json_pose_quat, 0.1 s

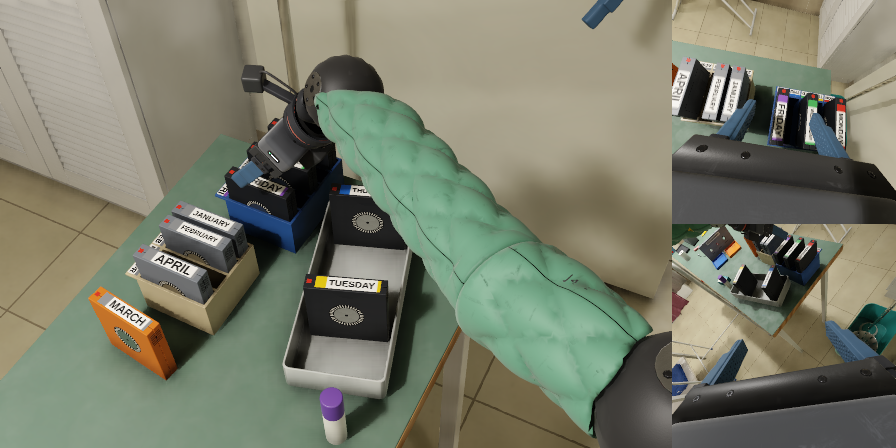R 806 -99 272, 41 64 -65, 75 -65 -16, 110. L 1094 232 160, 66 -3 -75, -6 -100 -2, 76. Camera 605 829 887, 36 -56 -75, -88 -47 -7
{"right": {"position": [0.806, -0.099, 0.272], "rotation": [0.237, -0.839, -0.348, -0.344], "gripper": 0.110}, "left": {"position": [1.094, 0.232, 0.160], "rotation": [0.003, 0.935, -0.032, 0.353], "gripper": 0.076}}

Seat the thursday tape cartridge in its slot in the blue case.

{"right": {"position": [0.807, -0.099, 0.271]}, "left": {"position": [1.076, 0.225, 0.177], "rotation": [-0.006, 0.943, -0.138, 0.301], "gripper": 0.110}}
